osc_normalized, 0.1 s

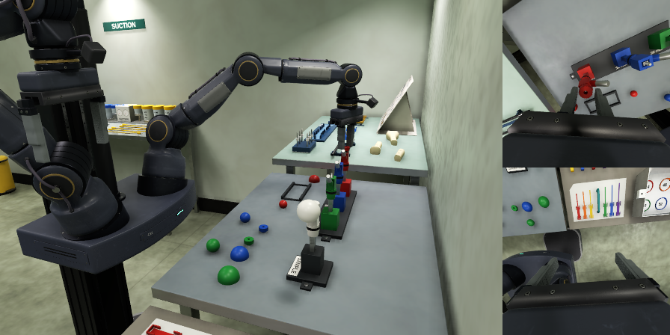R 271 -330 1159, 0 0 -100, 0 -100 0, 110. L 606 418 990, 0 0 -100, -49 -87 0, 32. Base. Camera 769 -735 1294, -38 87 -31, 92 39 -4

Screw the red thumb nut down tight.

[0.000, 0.000, 0.000, 0.000, 0.000, 0.000, -1.00, -0.002, 0.002, -0.002, 0.003, -0.005, 0.320, 0.41, 0.000, 0.000, 0.000]
